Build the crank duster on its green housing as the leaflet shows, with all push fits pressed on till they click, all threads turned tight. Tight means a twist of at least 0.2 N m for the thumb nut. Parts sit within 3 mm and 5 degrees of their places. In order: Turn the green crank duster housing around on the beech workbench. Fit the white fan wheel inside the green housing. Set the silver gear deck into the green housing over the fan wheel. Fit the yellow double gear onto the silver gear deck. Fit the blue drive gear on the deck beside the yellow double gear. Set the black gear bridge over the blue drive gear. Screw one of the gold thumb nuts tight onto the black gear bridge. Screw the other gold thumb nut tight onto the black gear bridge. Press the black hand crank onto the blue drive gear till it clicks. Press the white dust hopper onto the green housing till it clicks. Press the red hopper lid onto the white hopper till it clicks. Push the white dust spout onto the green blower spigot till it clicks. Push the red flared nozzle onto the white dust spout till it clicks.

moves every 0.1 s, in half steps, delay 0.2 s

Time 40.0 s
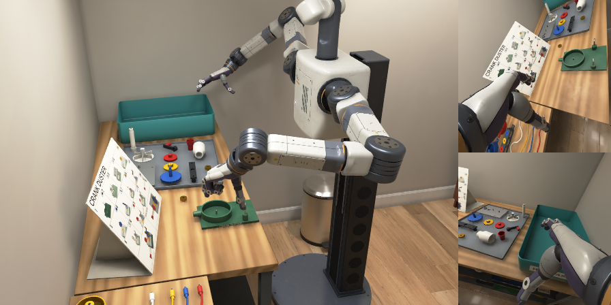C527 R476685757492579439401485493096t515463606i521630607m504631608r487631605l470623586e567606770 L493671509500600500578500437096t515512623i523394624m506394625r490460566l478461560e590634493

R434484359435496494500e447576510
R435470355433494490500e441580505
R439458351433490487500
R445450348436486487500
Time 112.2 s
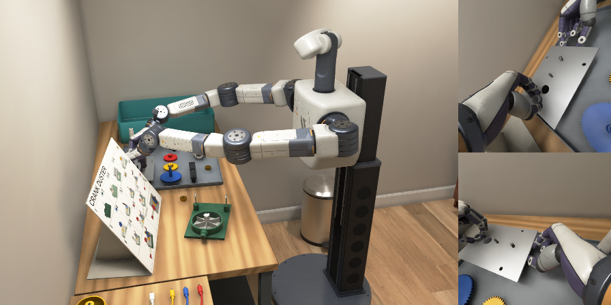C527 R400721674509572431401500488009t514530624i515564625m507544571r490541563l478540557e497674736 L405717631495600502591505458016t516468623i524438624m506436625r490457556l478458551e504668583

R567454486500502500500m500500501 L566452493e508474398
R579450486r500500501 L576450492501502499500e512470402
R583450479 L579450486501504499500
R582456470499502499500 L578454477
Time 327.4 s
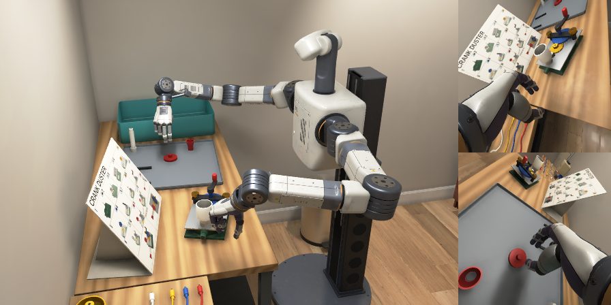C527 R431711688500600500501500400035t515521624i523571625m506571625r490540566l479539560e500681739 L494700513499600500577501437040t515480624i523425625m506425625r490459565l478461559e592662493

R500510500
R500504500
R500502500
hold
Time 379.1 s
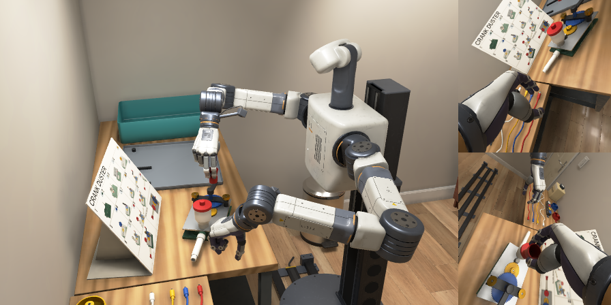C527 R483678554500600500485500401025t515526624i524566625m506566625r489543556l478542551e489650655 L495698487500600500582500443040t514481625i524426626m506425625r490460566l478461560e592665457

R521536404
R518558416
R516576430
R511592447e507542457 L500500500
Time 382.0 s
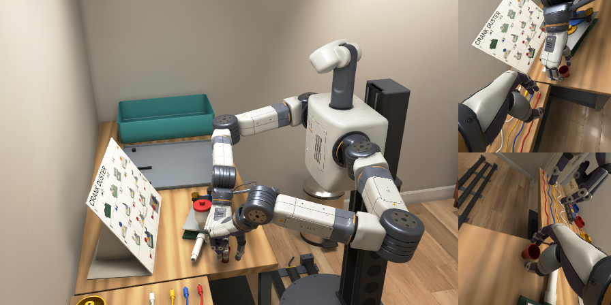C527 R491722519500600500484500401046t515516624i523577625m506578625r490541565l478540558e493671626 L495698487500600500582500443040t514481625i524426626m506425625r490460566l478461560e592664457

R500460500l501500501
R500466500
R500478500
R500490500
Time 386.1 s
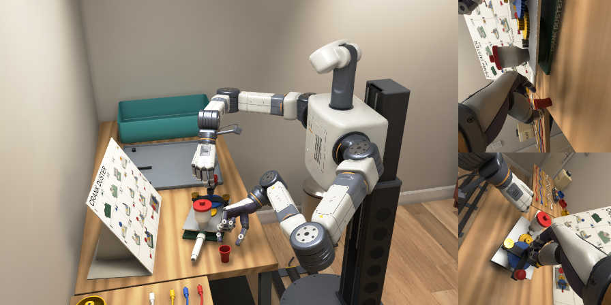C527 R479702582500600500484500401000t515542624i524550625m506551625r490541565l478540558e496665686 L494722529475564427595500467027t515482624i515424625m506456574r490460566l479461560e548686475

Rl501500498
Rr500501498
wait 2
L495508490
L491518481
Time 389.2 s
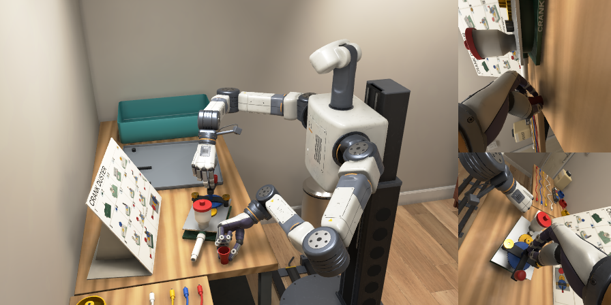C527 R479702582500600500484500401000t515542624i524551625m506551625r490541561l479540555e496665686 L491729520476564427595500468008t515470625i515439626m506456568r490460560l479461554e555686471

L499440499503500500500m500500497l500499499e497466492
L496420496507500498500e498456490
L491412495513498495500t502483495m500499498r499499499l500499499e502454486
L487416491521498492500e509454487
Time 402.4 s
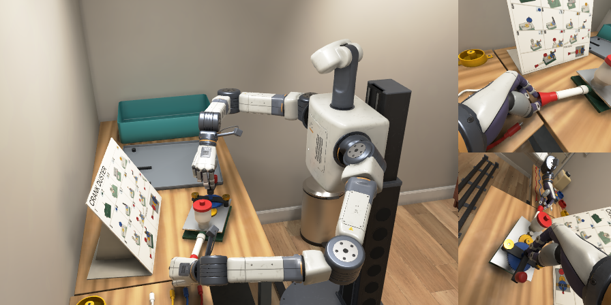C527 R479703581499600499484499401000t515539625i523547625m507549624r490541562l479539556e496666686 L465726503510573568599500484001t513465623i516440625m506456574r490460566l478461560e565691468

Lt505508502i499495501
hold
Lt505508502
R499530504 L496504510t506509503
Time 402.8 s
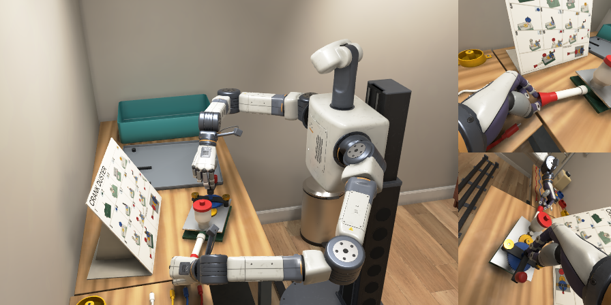C527 R479703581499600499484499401000t515539625i523547625m507549624r490541563l479539557e496666686 L465726504511573568599500484002t514465624i516441625m506456574r490460566l479461560e565691468

R499524504 L496504504i499494502
R499516504 L496504499
R500510506 L497502494t505514501i498487501
R500510503501494499500 L499496486497500500500t504525500i499476500e498488496
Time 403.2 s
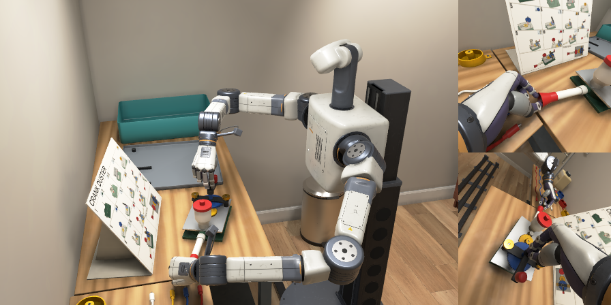C527 R479703582500600499484499401000t515540625i523548625m507549625r490541563l479539557e496666686 L465726503511572568599500483003t516467625i516441625m506456574r490460566l479461560e564691468

R500510503501488499500 L503488476492500500500t502525499i500487499
R500510503500486500500 L512472470482500502500t498514499i500496499
R500510503500486500500 L519462474472502504500t495497499
L522454477465502506500t495491500i500503500
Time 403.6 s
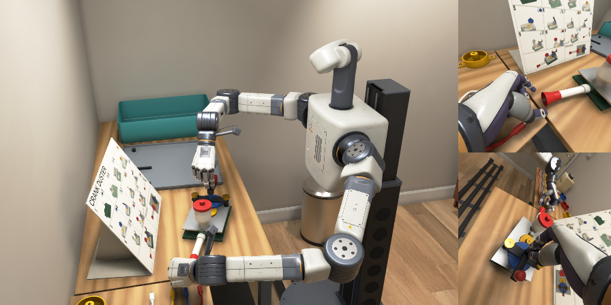C527 R479703582500600499491499400000t515540625i524548625m507549625r490541563l479539557e495666686 L466723499511577563599500483036t520490625i515423626m506456574r490460566l479461560e566688466

L525450476463502507500t497492500
L525450476462502506500
L526450478462502506500
L526450478465502506500
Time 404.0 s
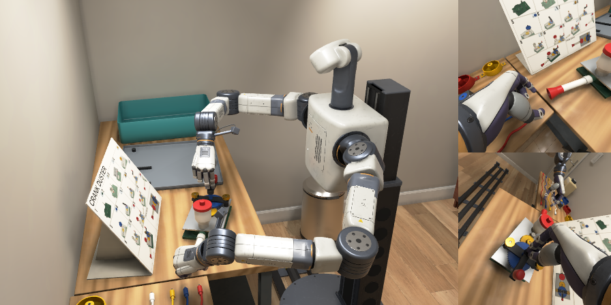C527 R479703582500600499494499400000t515540625i524548625m507549625r490541563l479539557e495667685 L471713492508591540598500482026t515482625i515425626m506456574r490460566l479461560e572679462

L526450478465502506500
L522456479465500506500
L521460481468500505500
L516470485475502504500
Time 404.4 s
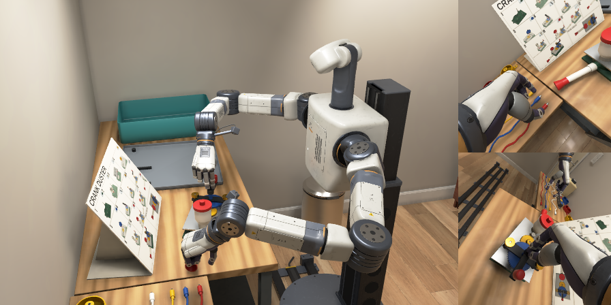C527 R479703582500600499494499400000t515540625i524548625m507549625r490541563l479539557e495667685 L476703487503599514598499482025t515481625i515425626m506456574r490460566l479461560e577673459

L511480491485502502500
L504490496492500500500
hold
hold
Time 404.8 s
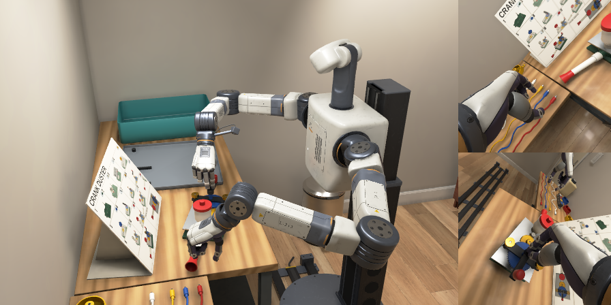C527 R479703582500600499494499400000t515540625i524548625m507549625r490541563l479539557e495667685 L479698484501600501598499481025t515481625i515425626m506456574r490460566l479461560e579670459

L500502500
R501508501 L500502500
R501504501
R500496503m499499499
R499482501t501502499i500502501m500504500r500500501
R500468503t500490500i501513502m501514501r500500502l500500502
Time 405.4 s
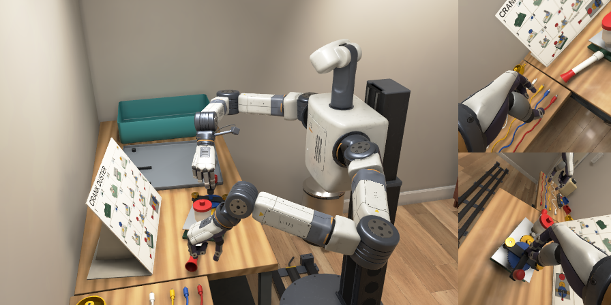C527 R479703582500600499494499400000t515541624i524548625m507549625r490541563l479539557e495667685 L479698484501600501598499481025t515481625i515425626m506456574r490460566l479461560e579670459

R506462514501504501500t500482500i501520500m500518500
R510462531503510500500t500482500i500519500m500517500r500500502
R513476548501518499500t500489500i499513499l500500501e523476546
R515494557501522499500r500499501
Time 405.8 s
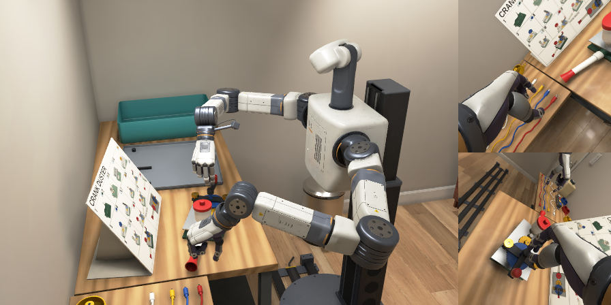C527 R479697584500600500492500400018t515530624i525562626m507564625r490541565l478539559e496663688 L479698484501600501598499481025t515481625i515425626m506456574r490460566l479461560e579670459

R513516550500516500500
R508530532500510500500t500504500i500496500m500496500
R503536514501506499500t500508499i500497500m500498500
R500532503t500504500i500496500m500496500
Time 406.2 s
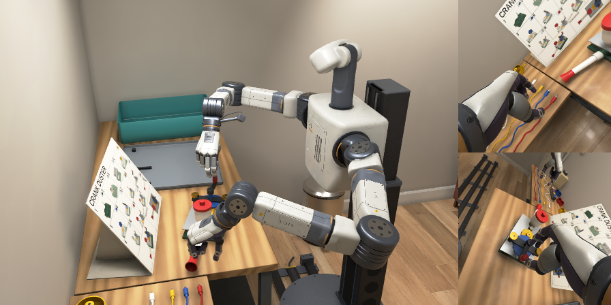C527 R482697595500600500480500402033t515522624i523571625m507571625r490540566l478539559e502662698 L479698484501600501598499481025t515481625i515425626m506456574r490460566l479461560e579670459

R500520500t500503500m500499500
R500508500t501505499i500496499m500497499r500501498l501500498
Rt500501500i500499500m500499500r500501500l501500500
Rt500503500i500496500m500496500r500500501
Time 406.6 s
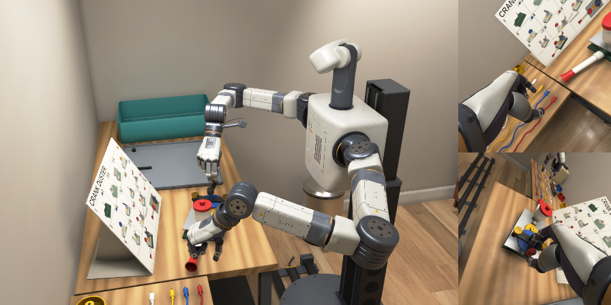C527 R482702596501600501478501402023t515528624i524567625m507567625r490540566l478539559e502664699 L479698484501600501598499481025t515481625i515425626m506456574r490460566l479461560e579670459

R500500500m500497501l500500501
Rt500503500i500495500m500496500
Rt500503500i500495500m500496500
Rt500503500i500495500m500495500
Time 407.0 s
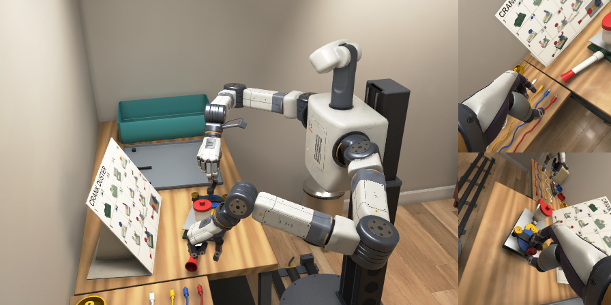C527 R482702596501600501478501402016t515532624i524563625m507564625r490540566l479539559e502664699 L479698484501600501598499481025t515481625i515425626m506456574r490460566l479461560e579670459

Rt500498500i500499500m500495500
Rt500501500i500499500m499500500
Rt500507498i499497499m500499499r500500498l500500499
Rt501510497i499496498r500500497l500500497
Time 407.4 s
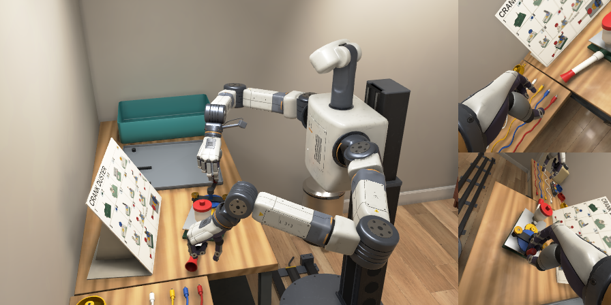C527 R483702596501600501478501402013t515531624i524560626m507559626r490540566l479539559e502664699 L479698484501600501598499481025t515481625i515425626m506456574r490460566l479461560e579670459

Rt500507498i499497499m500498499
Rt501507498i500496498m500497498r500500497
Rr500500497l501501498
Ri499495499r500500497l501501498
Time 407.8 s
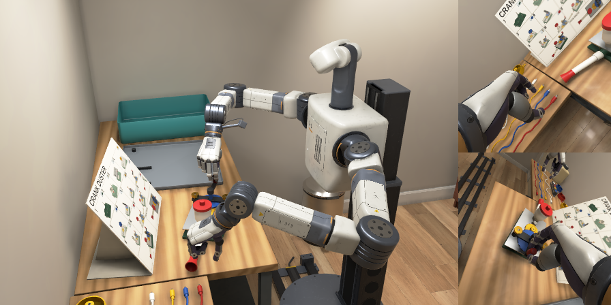C527 R483702596501600501478501402011t515534624i524559625m507560625r490540562l479539556e502664699 L479698484501600501598499481025t515481625i515425626m506456574r490460566l479461560e579670459

Rm499496499r500500497l501501498
Rt500507498r500500497l500500498
Rt501508498l500500498
R497500500500494500500r500501497l500500498
R494500500500490500500l500501498
R493500502500488500500
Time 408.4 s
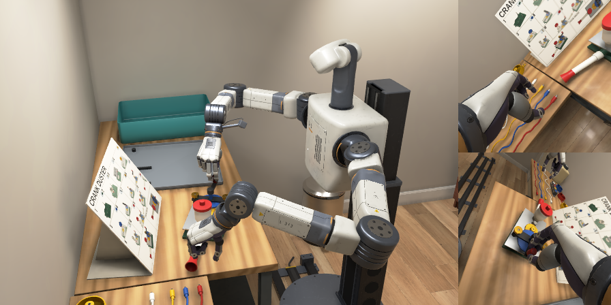C527 R483702596501600501478501402011t515534624i523559626m506560625r491540559l479540553e502664699 L479698484501600501598499481025t515481625i515425626m506456574r490460566l479461560e579670459

R494500503500488500500t501509497r499501499
R497500500t501510497i499494498m500495498l500501499
Rr499502499
R500500500
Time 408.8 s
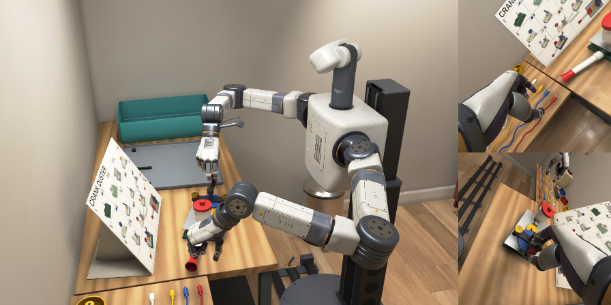C527 R481702596501600501487501401010t515534624i523559626m506560625r490541557l478541551e502665698 L479698484501600501598499481025t515481625i515425626m506456574r490460566l479461560e579670459

hold
Rt500508498i499495499m500496499
Rt500503500i500498500m500499500
Rt500499500i500501500m500501500r500499500
Rt500497500i500504500m500503500
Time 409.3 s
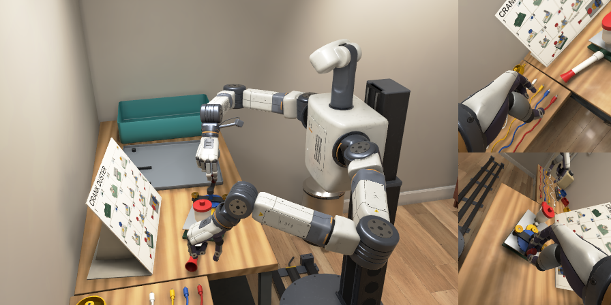C527 R481702596501600501487501401011t515533624i523559626m506560625r490543556l478542551e502665698 L479698484501600501598499481025t515481625i515425626m506456574r490460566l479461560e579670459

Rt500495500i500506500m500505500
Rt500488500i500514500m500512500r500499504l500498504
Rt500491500i500511500m500510500l500499503
Rr500499507l501498506
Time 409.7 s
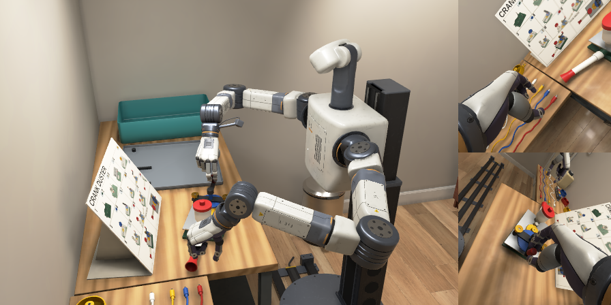C527 R481702596501600501487501401023t515527624i524566626m506566625r490541557l478541551e502665698 L479698484501600501598499481025t515481625i515425626m506456574r490460566l479461560e579670459

Ri500501500l500500503
Rr500500504l500500503
R500498500r500500502l500500502
R500486500r500500502
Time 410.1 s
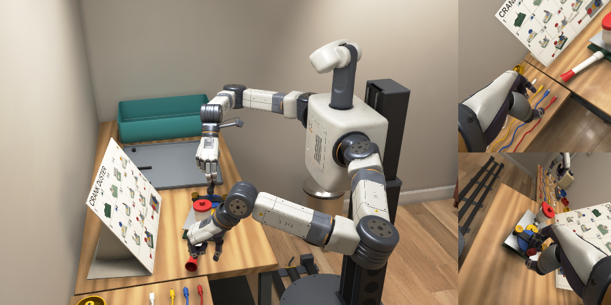C527 R481702596501600501487501401036t515521624i524572626m506573625r490540564l478540557e502665698 L479698484501600501598499481025t515481625i515425626m506456574r490460566l479461560e579670459

R500470500
R500454503r500500501l501500501
R500446511500502500500
R501448537499508501500l500499501
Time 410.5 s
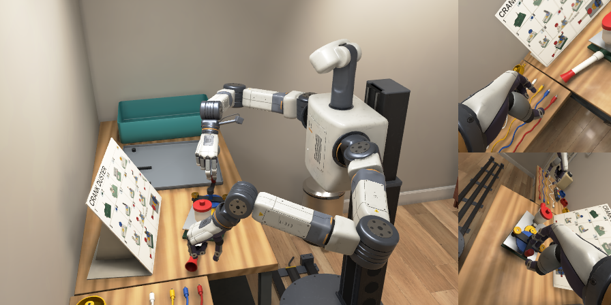C527 R481696596501600501487501401036t515521624i524572626m506573625r490540565l478540558e502663698 L479698484501600501598499481025t515481625i515425626m506456574r490460566l479461560e579670459

R504456564499512501500l500499501e537478551
R503462576500516500500
R504468572500516500500
R502478557500512500500
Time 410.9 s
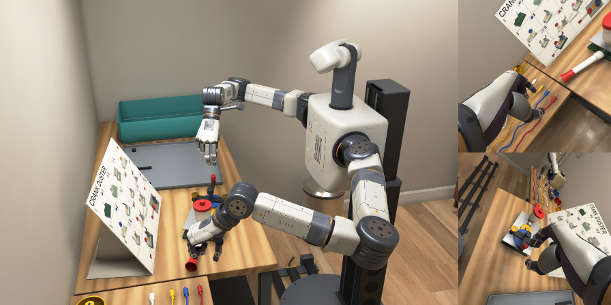C527 R482686608500600500479500402036t515521624i524572626m506573625r490540566l478539560e508659707 L479698484501600501598499481025t515481625i515425626m506456574r490460566l479461560e579670459

R503486538500508500500
R501492520
hold
hold
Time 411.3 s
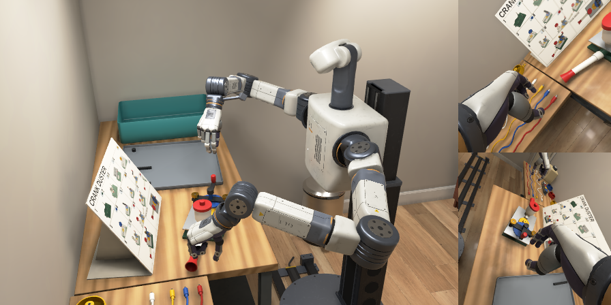C527 R482683617499600500472500404036t515521624i524572626m506573625r490540566l478539560e515658714 L479698484501600501598499481025t515481625i515425626m506456574r490460566l479461560e579670459

hold
hold
hold
hold
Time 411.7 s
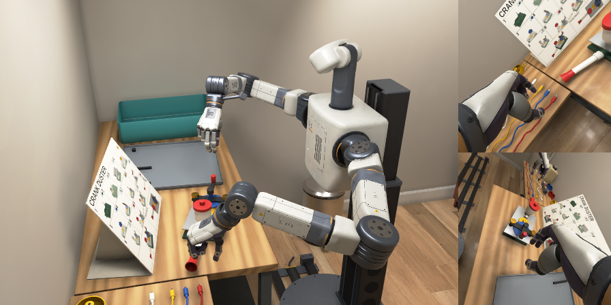C527 R482683617500600500472500404036t515521624i524572626m506573625r490540566l478539560e515658714 L479698484501600501598499481025t515481625i515425626m506456574r490460566l479461560e579670459

hold
hold
hold
hold
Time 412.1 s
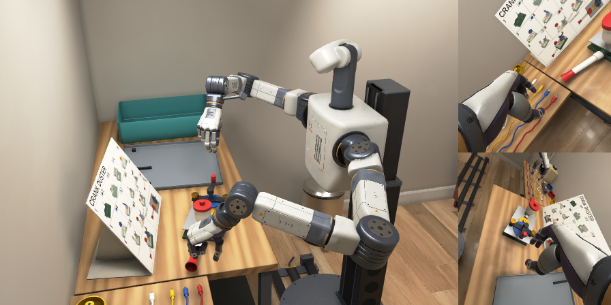C527 R482683617500600500472500404036t515521624i524572626m506573625r490540566l478539560e515658714 L479698484501600501598499481025t515481625i515425626m506456574r490460566l479461560e579670459

done
